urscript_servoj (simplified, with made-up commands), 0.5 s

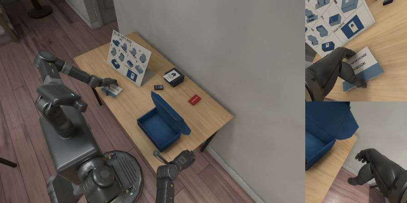R joints 48 84 -58 133 37 -50 59, 422 -303 124, 21 3 -98, 97 11 21, 73, tips 15 3 124, 21 91 125, 4 91 125, -12 91 121, -27 92 108. L joints 12 99 -51 125 18 -41 97, 339 455 13, 3 1 -100, -93 -37 -3, 96, tips 15 14 122, 21 -103 125, 4 -102 125, -13 -103 121, -28 -106 101. Torso joints 264. Base. Camera 146 -445 1091, 30 48 -83, 83 -55 -1
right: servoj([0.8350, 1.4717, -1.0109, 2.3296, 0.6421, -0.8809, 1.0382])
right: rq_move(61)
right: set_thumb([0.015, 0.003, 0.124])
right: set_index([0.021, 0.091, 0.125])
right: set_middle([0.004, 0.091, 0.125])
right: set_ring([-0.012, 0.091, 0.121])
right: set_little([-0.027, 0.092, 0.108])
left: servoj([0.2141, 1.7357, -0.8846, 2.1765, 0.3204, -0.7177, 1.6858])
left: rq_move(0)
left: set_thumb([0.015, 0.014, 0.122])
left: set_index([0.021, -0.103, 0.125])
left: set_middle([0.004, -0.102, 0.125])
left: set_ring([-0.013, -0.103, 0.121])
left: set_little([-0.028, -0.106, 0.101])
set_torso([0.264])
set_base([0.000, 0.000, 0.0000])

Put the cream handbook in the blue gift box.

right: set_thumb([0.015, 0.004, 0.124])
right: set_ring([-0.012, 0.090, 0.122])
left: servoj([0.2450, 1.8226, -0.8024, 2.2857, 0.4525, -0.7635, 1.6338])
left: rq_move(26)
left: set_thumb([0.015, -0.007, 0.126])
left: set_index([0.021, -0.093, 0.128])
left: set_middle([0.004, -0.094, 0.126])
left: set_ring([-0.012, -0.098, 0.122])
